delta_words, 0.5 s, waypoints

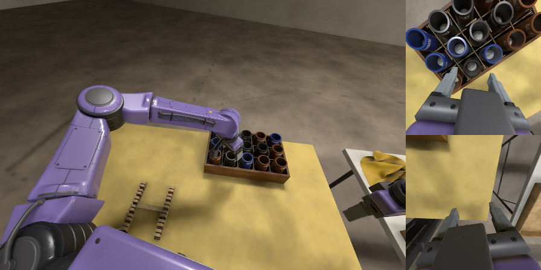R 459 481 122, 0 100 0, 100 0 9, 72. L 122 537 383, 23 96 16, 59 -1 -81, 72. Base. Head 18 49. Camera 701, 0 75 66, 100 0 0

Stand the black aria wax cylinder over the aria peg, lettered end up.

R right 0 L left 67 up 70 near 74 tipaway 0 B500500500
